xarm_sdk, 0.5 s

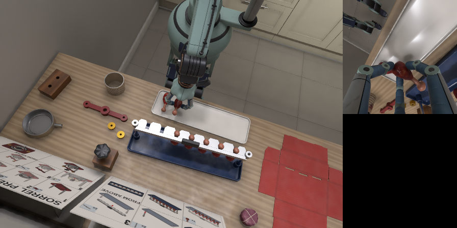R 415 8 66, -1 -7 -100, 100 4 -2, 29, tips 0 -22 145, 20 11 146, -19 11 145. Base. Camera 908 41 910, -46 -5 -89, -27 96 9
arm.set_servo_cartesian([414.7, 8.4, 65.7, -179.1, 4.1, 92.1])
arm.set_gripper_position(172)
arm.move_thumb(0.0, -22.2, 145.0)
arm.move_index(19.7, 11.3, 145.5)
arm.move_middle(-19.4, 11.0, 145.1)
base.move(0.0, 0.0, 0.0)

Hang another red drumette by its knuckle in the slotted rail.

arm.set_servo_cartesian([446.8, 1.9, 70.4, -199.9, 2.2, 94.3])
arm.set_gripper_position(80)
arm.move_thumb(0.0, 7.3, 127.7)
arm.move_index(-17.5, -10.7, 115.4)
arm.move_middle(16.7, -9.9, 116.0)
base.move(0.1, -0.1, 0.0)
